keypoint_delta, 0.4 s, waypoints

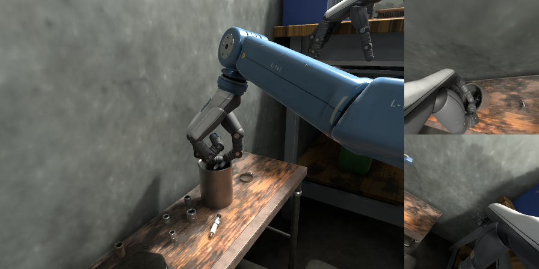R 416 102 850, 0 100 0, -73 0 68, 136, tips 21 -15 175, 30 148 177, 6 149 178, -18 150 173, -40 147 146. L 36 317 590, 29 96 -3, 95 -29 -11, 0, tips 24 -55 154, 27 -77 156, 9 -64 89, -14 -60 80, -31 -59 72. Camera 909, -2 37 93, 100 7 0

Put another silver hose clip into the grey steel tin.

R500500500500500500500500500 L500500500505498500495501501t501508501i499492500m500501509r500502508l501503506
